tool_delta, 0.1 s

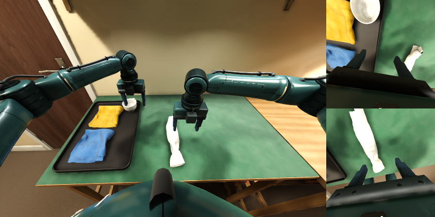R 93 367 291, 0 100 0, 100 0 -1, 80. L -141 355 437, 0 100 0, 100 0 -1, 80. Base. Head 0 42. Camera 1310, 0 67 74, 100 0 0

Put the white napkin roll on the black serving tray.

R500500500 L500500500 B500485500 E501500
